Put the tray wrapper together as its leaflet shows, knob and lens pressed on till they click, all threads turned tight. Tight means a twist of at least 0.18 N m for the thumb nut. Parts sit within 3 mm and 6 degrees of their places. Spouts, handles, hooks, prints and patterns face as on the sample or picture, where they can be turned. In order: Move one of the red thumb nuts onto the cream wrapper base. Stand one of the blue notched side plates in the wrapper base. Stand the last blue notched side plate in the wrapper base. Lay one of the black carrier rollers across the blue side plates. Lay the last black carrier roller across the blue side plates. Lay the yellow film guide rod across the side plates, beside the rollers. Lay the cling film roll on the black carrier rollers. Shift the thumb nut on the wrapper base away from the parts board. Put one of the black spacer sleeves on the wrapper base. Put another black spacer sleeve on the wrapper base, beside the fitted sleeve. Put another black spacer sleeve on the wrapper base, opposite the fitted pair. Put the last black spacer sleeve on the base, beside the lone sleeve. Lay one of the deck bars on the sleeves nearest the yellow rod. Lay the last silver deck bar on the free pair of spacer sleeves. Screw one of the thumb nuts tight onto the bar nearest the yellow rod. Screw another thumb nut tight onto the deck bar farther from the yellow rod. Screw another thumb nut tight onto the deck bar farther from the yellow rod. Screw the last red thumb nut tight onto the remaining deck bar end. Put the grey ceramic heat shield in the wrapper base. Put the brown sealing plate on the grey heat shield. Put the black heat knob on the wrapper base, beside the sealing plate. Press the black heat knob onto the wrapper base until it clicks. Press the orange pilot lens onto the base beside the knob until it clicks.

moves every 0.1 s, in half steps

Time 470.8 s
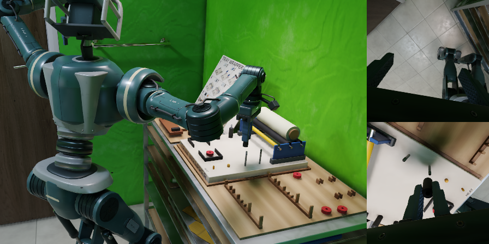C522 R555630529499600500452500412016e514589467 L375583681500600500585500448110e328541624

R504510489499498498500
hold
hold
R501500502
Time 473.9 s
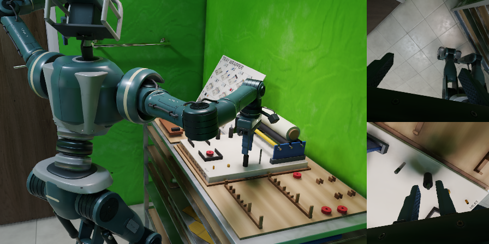C522 R556637527500600500452500412027e512589466 L375583681500600500585500448110e328541624

R488432541e535506523
R478458576501502502503
R473484599
R472502606
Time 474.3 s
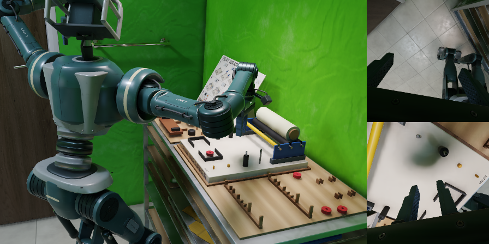C522 R551630544500600500451500413030e522590474 L375583681500600500585500448110e328541624

R472510606500502500500
R472514606
R470514607
R470514607
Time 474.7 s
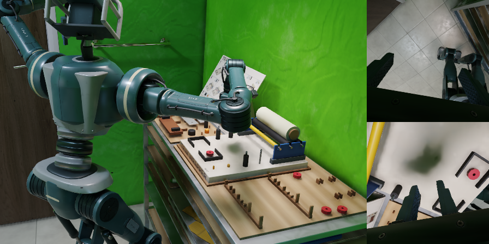C522 R545633567500600500450500413030e538593491 L375583681500600500585500448110e328541624

R472514606500502500500
R472514606
R471514604502502499500e532516606
R471514604e522510604
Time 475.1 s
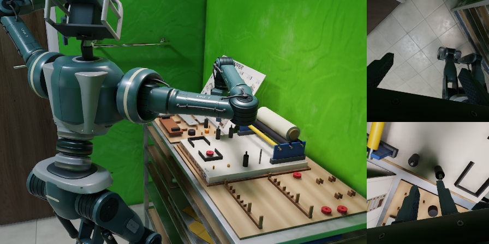C522 R539636590500600500449500414030e547598515 L375583681500600500585500448110e328541624

R472512606
R472514606500502500500
R471516604
R472516601
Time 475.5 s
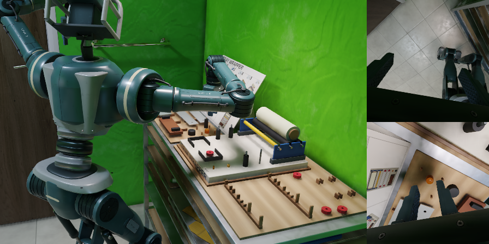C522 R533639613500600499448499415030e549600539 L375583681500600500585500448110e328541624

R476520591
R480522575502502499500
R488522550
R494518525
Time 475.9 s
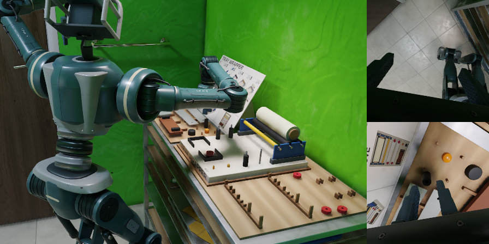C522 R529643627500600499447500415030e545602555 L375583681500600500585500448110e328541624

R498510510
hold
hold
hold
R501512497
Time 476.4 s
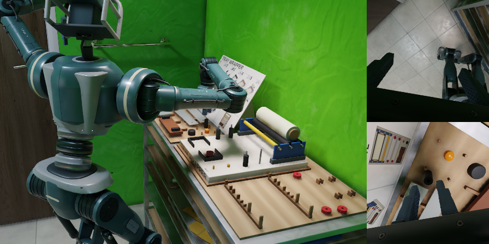C522 R529644628500600500447500415030e545603556 L375583681500600500585500448110e328541624

R499524498
R499538498
R500544500
R500538500
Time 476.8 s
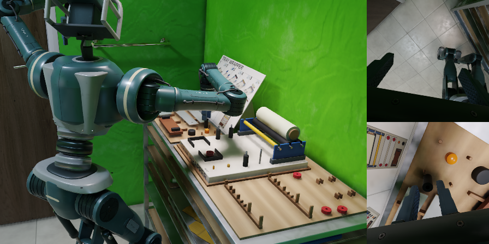C522 R529650628500600500447500415030e545606555 L375583681500600500585500448110e328541624

R502524499
R500512500
hold
hold
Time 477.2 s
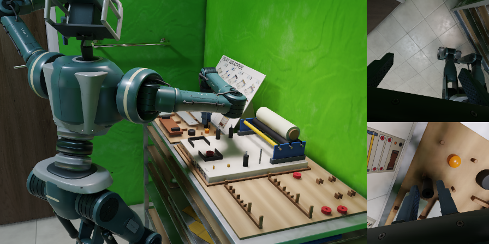C522 R529655628500600500447500415030e545607555 L375583681500600500585500448110e328541624

R500498500501498502478
hold
R500500500500500500500
hold
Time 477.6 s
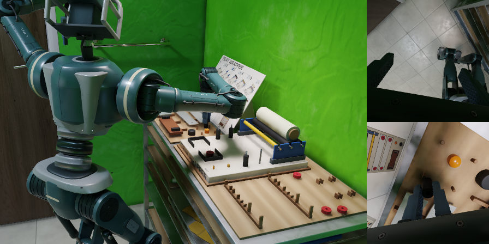C522 R529655628500600500448500415017e545607555 L375583681500600500585500448110e328541624

hold
hold
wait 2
R500486500
R501468497
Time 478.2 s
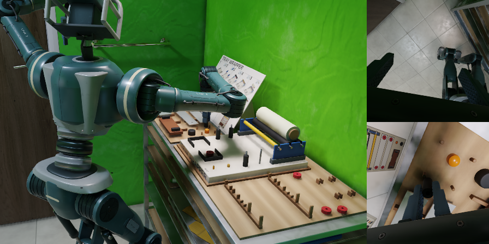C522 R529653628500600500448500415017e545607555 L375583681500600500585500448110e328541624

R504440489
R510420478
R517414461
R527422439e516454449
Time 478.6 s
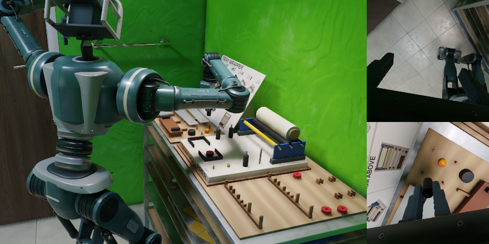C522 R532636621500600501448500415017e547601552 L375583681500600500585500448110e328541624

R534446420500498500500e517456424
R538470407
R542490401498498501500
R544498400
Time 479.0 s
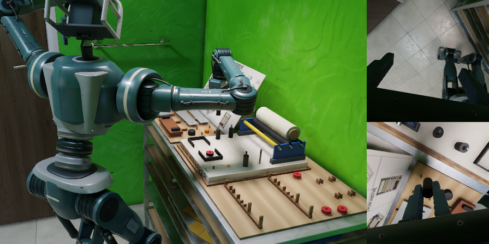C522 R540630601500600500449500414017e549595532 L375583681500600500585500448110e328541624

R542502401
R542502401500498500500
R542502401
R542502401
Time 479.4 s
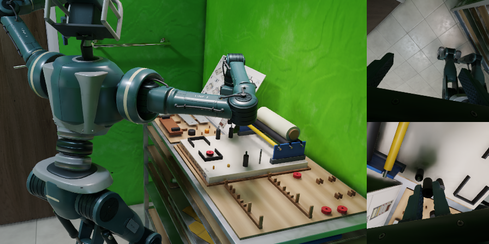C522 R549631579500600501450501413017e546595509 L375583681500600500585500448110e328541624

R542502401498498501500
R542502401
R542502401500498500500
R542502401
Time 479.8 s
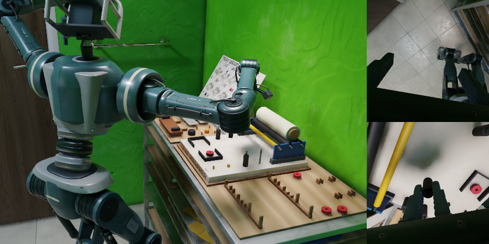C522 R558631557500600501451500413017e537593490 L375583681500600500585500448110e328541624

R543502398499498498500
R542502401
R536500412
R531500428e471502471
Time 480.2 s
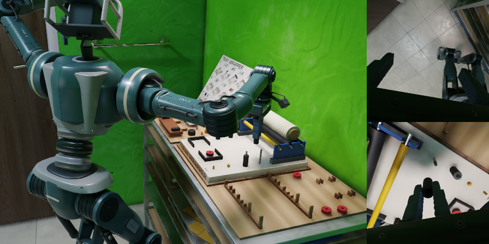C522 R566631537500600501452501412017e526590477 L375583681500600500585500448110e328541624

R523500450498498501500
R514500469
R507500486
hold
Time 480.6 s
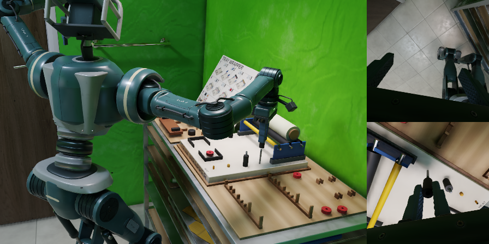C522 R569631531500600500453500412017e523591474 L375583681500600500585500448110e328541624

hold
hold
R498504501
R498508501
R500512500502502499500
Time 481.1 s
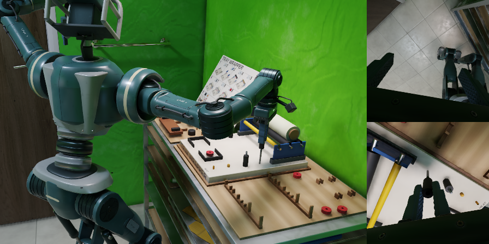C522 R569632531500600500452500412017e523591474 L375583681500600500585500448110e328541624

R500514500
R500518500500500500500
R500526500
R501536502
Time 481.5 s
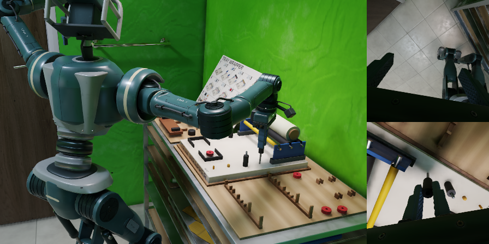C522 R569636531500600500452500412017e522591473 L375583681500600500585500448110e328541624

R500544500
R500544500
R500536500
R500524500
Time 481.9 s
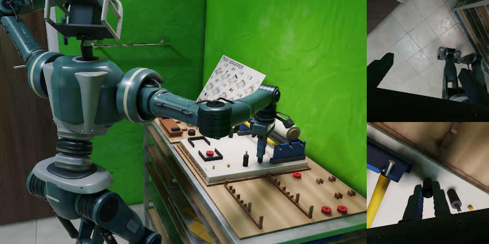C522 R569645531500600500452500412017e522590473 L375583681500600500585500448110e328541624

R500514500
R500508500
hold
hold
R498502501500500500510
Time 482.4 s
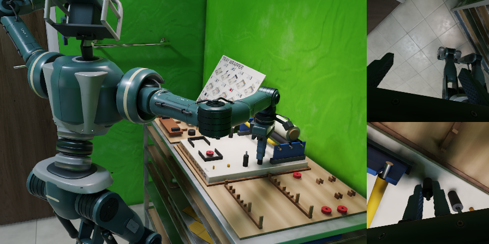C522 R569647531500600500452500412017e522590473 L375583681500600500585500448110e328541624

hold
hold
hold
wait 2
R500484500
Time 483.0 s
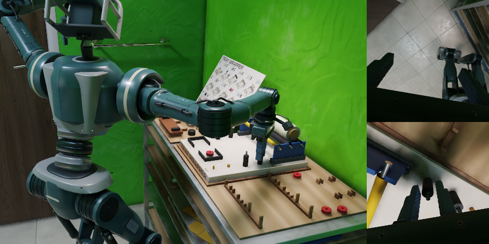C522 R569647531500600500452500412027e522590473 L375583681500600500585500448110e328541624

R501464502
R497436508500496500500e507508506
R493414519500490500500e514510511
R485412538500480500500e531510528
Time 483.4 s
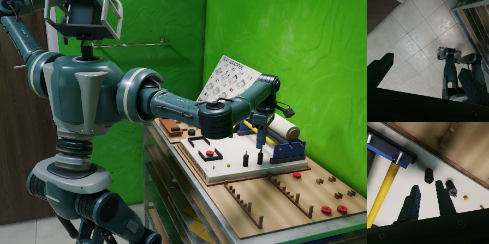C522 R568634533500600501455501411027e523591474 L375583681500600500585500448110e328541624

R476428557500470500530e537506538
R472458573500464500500
R471486575498462501500
R472500577498462501500
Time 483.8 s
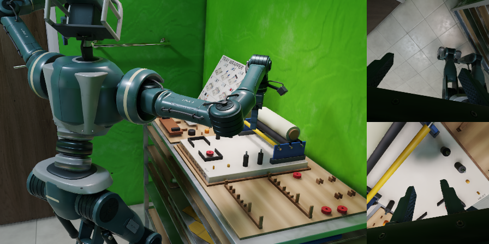C522 R563624548500600500479500402046e532592483 L375583681500600500585500448110e328541624

R470506578500462500500
R470508578500460500500
R471508575500462500500
R469508576500462500500
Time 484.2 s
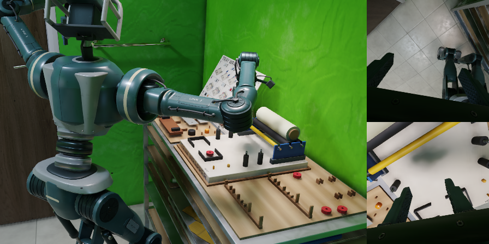C522 R556626565500600500508500400057e540594495 L375583681500600500585500448110e328541624

R470508578502462499500
R472506577503462501500
R472506577501460502500e525504568
R471508575500462500500e523500573
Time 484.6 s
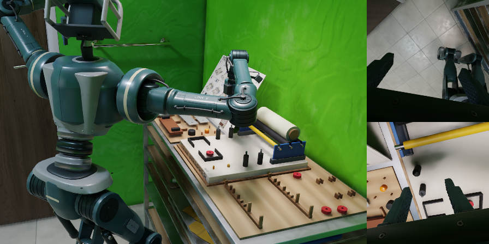C522 R550627582500600500537500407057e546595510 L375583681500600500585500448110e328541624

R470508578500462500500e517502574
R470508578500462500500
R469506576502462499500
R471508575502462499500
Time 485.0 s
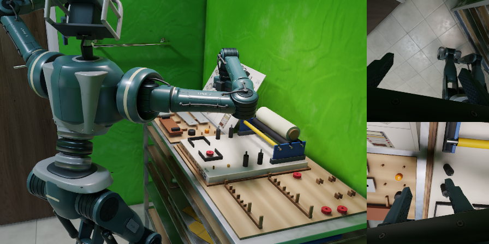C522 R544629599500600500562500422057e549596527 L375583681500600500585500448110e328541624

R471508575500462500500
R470508578500460500500e498488576
R470506578502460499500e493484574
R470504578502462499500e489492576
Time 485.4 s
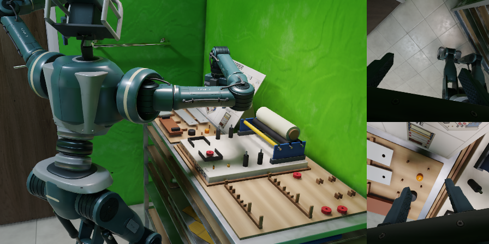C522 R537630616500600500583500444057e548595544 L375583681500600500585500448110e328541624

R471508575500462500500e484500576
R472508577500462500500e480500575
R470508578502462499500e476498575
R469506576502462499500e472496573
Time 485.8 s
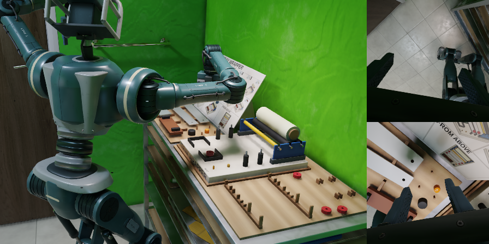C522 R531632633500600500595499470057e544595561 L375583681500600500585500448110e328541624

R471506575500462500500e467494571 Le500498500
R471508575500462500500
R470508578502460499500
R470506578503460501500
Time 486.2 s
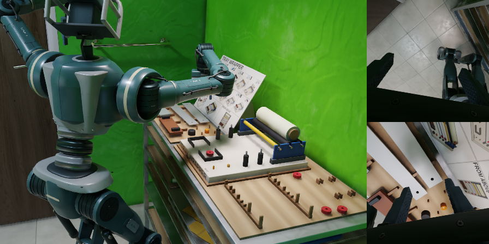C522 R525634649500600500600500499057e535593577 L375583681500600500585500448110e328541624

R471506575500462500500
R474506567500466500500
R477506559502470499500
R484504541502480499500
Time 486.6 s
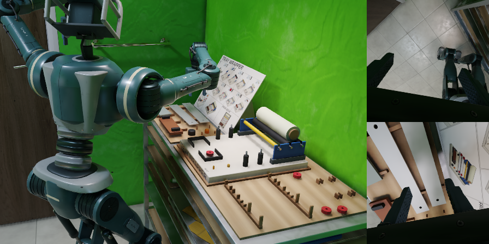C522 R519635663500600499597500522057e523592590 L375583681500600500585500448110e328540624

R491502524502488499500
R496500511
R499500503
R500500500500500500500
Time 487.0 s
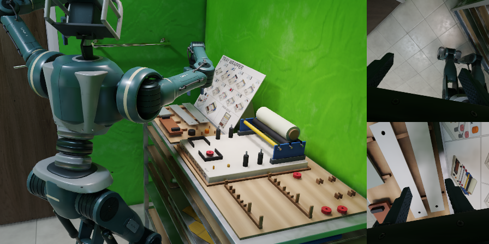C522 R518635667501600500595499530057e520591593 L375583681500600500585500448110e328541624

hold
hold
R500514500
R500532500
R502558499
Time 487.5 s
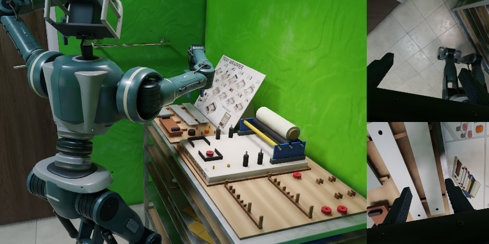C522 R518640667501600500595499530057e520593593 L375583681500600500585500448110e328541624

R501578502
R500584500
R500572500
R502552499
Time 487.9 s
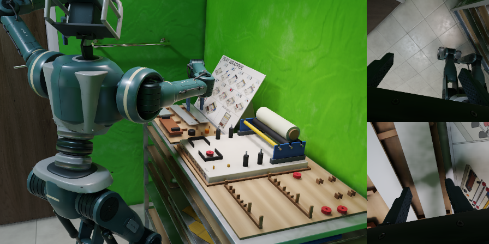C522 R518656667501600500595499530057e520601592 L375583681500600500585500448110e328541624

R500532500
R498514501
hold
R500500500
R500500500500500500476
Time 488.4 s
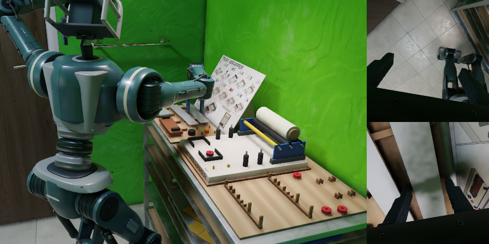C522 R518659667501600500595499530057e520603592 L375583681500600500585500448110e328541624

hold
hold
hold
hold
